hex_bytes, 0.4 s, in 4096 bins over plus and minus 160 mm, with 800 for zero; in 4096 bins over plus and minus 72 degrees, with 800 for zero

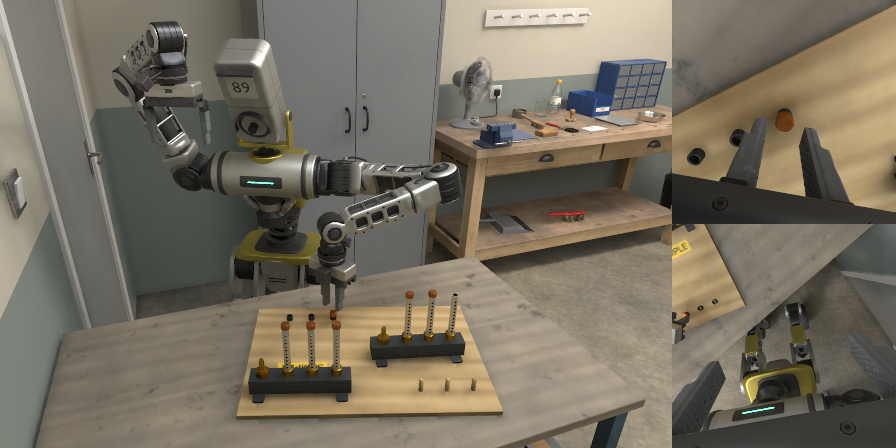R -347 297 1062, 0 100 0, -99 0 15, 110. L -12 708 1020, 0 100 0, 79 0 -62, 30. Base. Camera 770, 0 43 90, 100 1 0

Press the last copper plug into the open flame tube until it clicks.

8008008008008008000007F880A90C7FE7F9807BA8800800800
